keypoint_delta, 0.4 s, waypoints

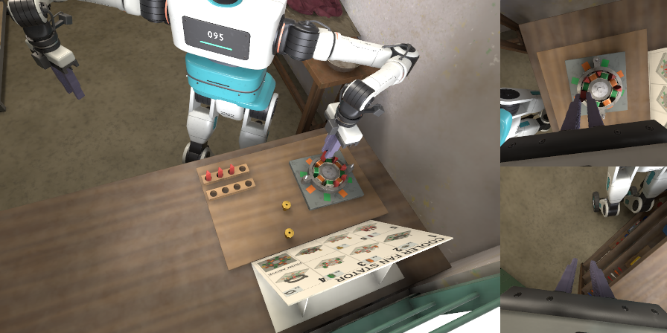R -493 708 678, 0 100 0, 84 0 -54, 32. L 312 780 542, 0 100 1, 30 1 -95, 14. Base. Camera 900, 6 85 52, 100 -8 0

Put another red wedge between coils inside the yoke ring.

R500500500500500500500500500 L500533500496501513505501487 B500500500
